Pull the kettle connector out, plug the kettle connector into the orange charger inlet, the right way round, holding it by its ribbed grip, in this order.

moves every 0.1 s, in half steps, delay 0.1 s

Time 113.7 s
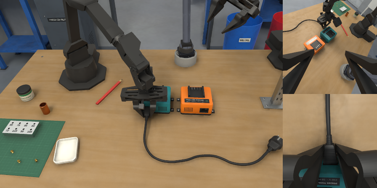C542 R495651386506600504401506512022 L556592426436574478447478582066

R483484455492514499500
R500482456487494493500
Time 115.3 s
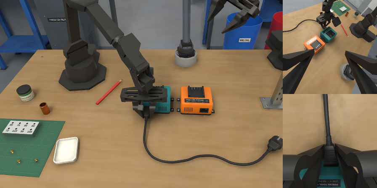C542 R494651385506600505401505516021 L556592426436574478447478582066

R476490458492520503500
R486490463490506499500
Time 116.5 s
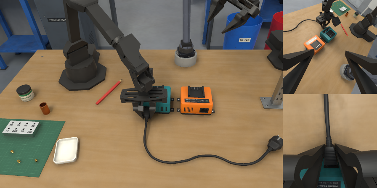C542 R494651384507600505402506517021 L556592426436574478447478582066

R473490451492518503500
R485488453490510499500
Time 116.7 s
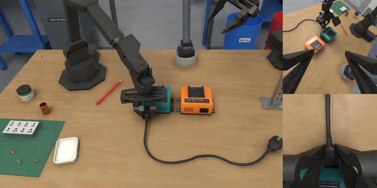C542 R495651384507600504401506512021 L556592426436574478447478582066

R501486456487492493500
R489488455488500497500
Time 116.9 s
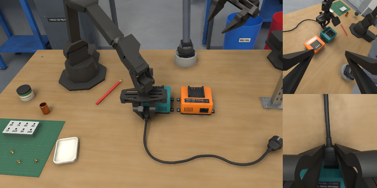C542 R494651384506600505402506517021 L556592426436574478447478582066

R473490454492518503500
R485488455490510499500
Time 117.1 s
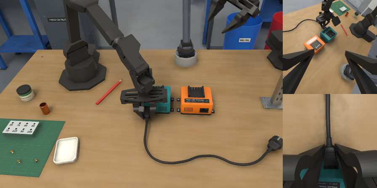C542 R495651383507600505401506512021 L556592426436574478447478582066

R501486456487492493500
R488488457490498497500
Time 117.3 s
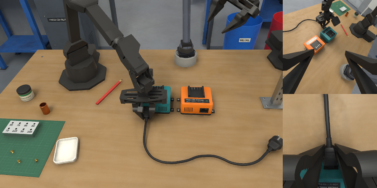C542 R494651383506600505402506518020 L556591426436574478447478582066

R470490461494516505500
R473490469496518504500
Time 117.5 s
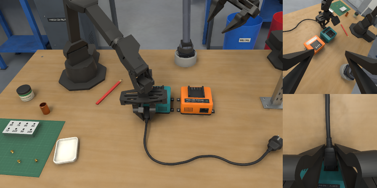C542 R494651382507600503401507513020 L556591426436574478447478582066

R492488483496502500500
R512488495496492496500
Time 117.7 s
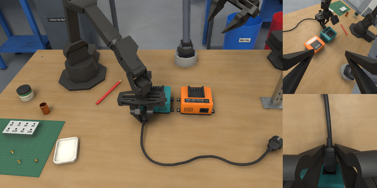C542 R491651379506600502402505520020 L556591426436574478447478582066

R516488496
hold
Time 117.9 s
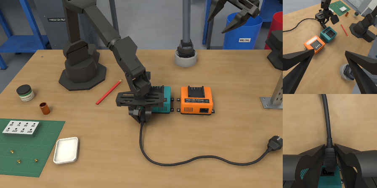C542 R491651379505600502402505518020 L556591426436574478447478582066

hold
R545484469498498496500
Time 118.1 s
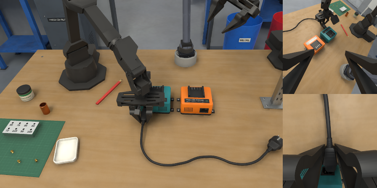C542 R492651379506600502402505517020 L556591426436574478447478582066

R579480448498496496500
R613480440500496498500
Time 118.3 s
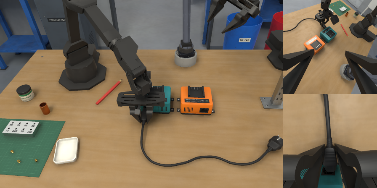C542 R493650378506600502402506516020 L556591426436574478447478582066

R631484446502496498500
R640488457502494498500
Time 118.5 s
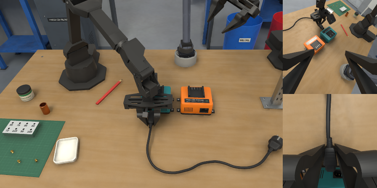C542 R500649374506600502401506516020 L556591426436574478447478582066

R645490465
R646492471500494498500
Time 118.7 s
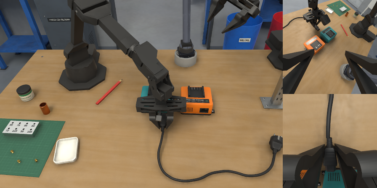C542 R510649370506600503401506515020 L556591426436574478447478582066

R644494477500494496500
R631494485
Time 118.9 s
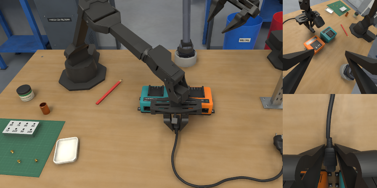C542 R521649367506600504401506514020 L556591426436574478447478582066

R614492490
R588492497
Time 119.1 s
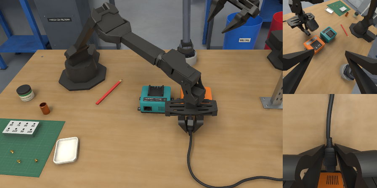C542 R531650365506600504401506512020 L556591426436574478447478582066

R566492501498498498500
R548490501495498494500
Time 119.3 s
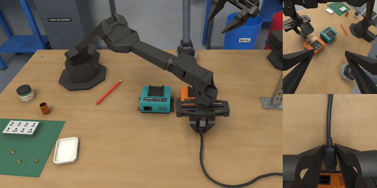C542 R538650365506600504401506512020 L556591426436574478447478582066

R536484502493498493500
R521464508
